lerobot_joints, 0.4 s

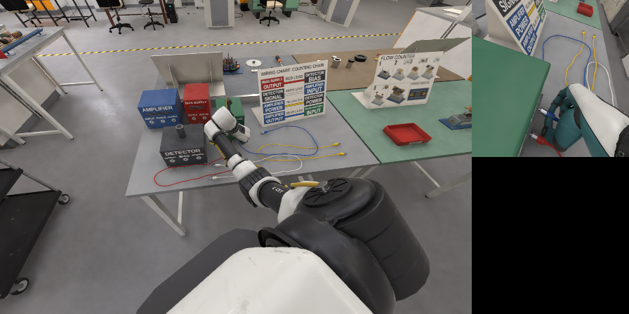R joints 31 12 64 -20 -95 125, 524 -438 906, 38 -2 -93, -56 -80 -21, 2, tips 19 34 107, 18 56 109, 7 45 63, -10 43 56, -22 42 51. Torso joints 441. Base. Head -38 52. Camera 52 -50 1536, 48 -38 -79, -62 -79 0
{"j1.pos": 31.1, "j2.pos": 12.3, "j3.pos": 64.5, "j4.pos": -19.7, "j5.pos": -94.6, "j6.pos": 125.3, "grip.pos": 2, "thumb_x.pos": 19.0, "thumb_y.pos": 33.8, "thumb_z.pos": 106.5, "index_x.pos": 18.5, "index_y.pos": 55.9, "index_z.pos": 108.7, "middle_x.pos": 6.6, "middle_y.pos": 45.4, "middle_z.pos": 62.5, "ring_x.pos": -10.1, "ring_y.pos": 42.8, "ring_z.pos": 55.6, "little_x.pos": -21.9, "little_y.pos": 41.8, "little_z.pos": 50.8, "t1.pos": 440.7, "forward.pos": 0.0, "left.pos": 0.0, "turn_left.pos": 0.0, "pan.pos": -38.1, "tilt.pos": 52.0}

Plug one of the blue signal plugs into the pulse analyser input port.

{"j1.pos": 26.9, "j2.pos": 11.7, "j3.pos": 71.6, "j4.pos": -19.9, "j5.pos": -97.9, "j6.pos": 125.2, "grip.pos": 0, "thumb_x.pos": 20.2, "thumb_y.pos": 40.8, "thumb_z.pos": 102.6, "index_x.pos": 19.4, "index_y.pos": 47.8, "index_z.pos": 103.7, "middle_x.pos": 6.6, "middle_y.pos": 44.6, "middle_z.pos": 62.8, "ring_x.pos": -10.2, "ring_y.pos": 43.0, "ring_z.pos": 55.2, "little_x.pos": -21.1, "little_y.pos": 41.0, "little_z.pos": 51.7, "t1.pos": 440.7, "forward.pos": -0.2, "left.pos": 0.0, "turn_left.pos": 0.0, "pan.pos": -38.0, "tilt.pos": 52.0}
